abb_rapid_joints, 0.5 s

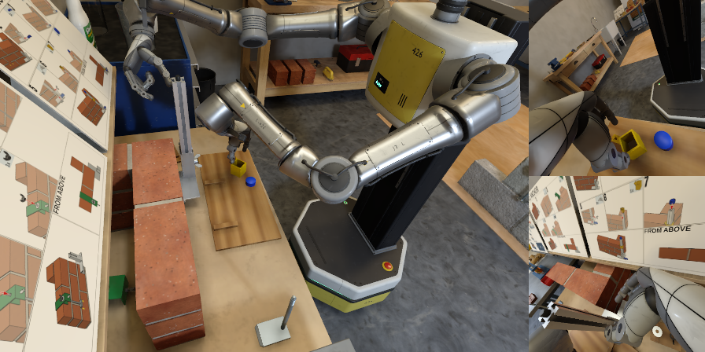R joints 70 35 -27 55 93 -88 36, 777 -149 307, -51 66 -56, 85 30 -43, 28, tips 14 20 134, 17 82 135, 7 47 81, -11 43 72. L joints 59 13 -47 81 89 -94 -67, 563 -82 93, 0 0 -100, 73 69 0, 35, tips 13 -16 134, 16 -86 135, 7 -47 80, -11 -43 71. Torso joints 666. Base. Camera 774 637 732, -28 -66 -70, -95 31 9
T_ROB_R: MoveAbsJ [70.1,35.0,-26.7,55.3,92.9,-87.9,36.2], vmax, fine, tool0;
T_ROB_R: g_MoveTo 28.1;
T_ROB_R: Set_thumb [13.5,19.9,134.1];
T_ROB_R: Set_index [16.5,81.7,135.0];
T_ROB_R: Set_middle [6.7,46.9,80.5];
T_ROB_R: Set_ring [-10.5,43.1,71.8];
T_ROB_L: MoveAbsJ [59.0,13.3,-47.1,81.2,89.4,-93.6,-67.4], vmax, fine, tool0;
T_ROB_L: g_MoveTo 34.8;
T_ROB_L: Set_thumb [12.8,-15.6,134.1];
T_ROB_L: Set_index [16.2,-86.0,135.1];
T_ROB_L: Set_middle [6.9,-47.2,80.3];
T_ROB_L: Set_ring [-10.8,-43.3,71.5];
Set_torso [666.2];
Set_base [0.0,0.0,0.0];

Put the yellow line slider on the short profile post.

T_ROB_R: MoveAbsJ [70.1,35.0,-26.7,55.2,92.9,-87.9,36.1], vmax, fine, tool0;
T_ROB_R: g_MoveTo 27.7;
T_ROB_R: Set_thumb [13.4,19.9,134.0];
T_ROB_R: Set_middle [5.9,46.9,80.2];
T_ROB_R: Set_ring [-10.5,43.1,72.1];
T_ROB_L: MoveAbsJ [57.2,12.3,-48.8,78.2,87.4,-91.7,-70.7], vmax, fine, tool0;
T_ROB_L: g_MoveTo 34.9;
T_ROB_L: Set_thumb [13.3,-15.6,134.2];
T_ROB_L: Set_index [16.1,-86.5,135.8];
T_ROB_L: Set_middle [6.2,-47.7,80.2];
T_ROB_L: Set_ring [-10.8,-43.0,71.2];
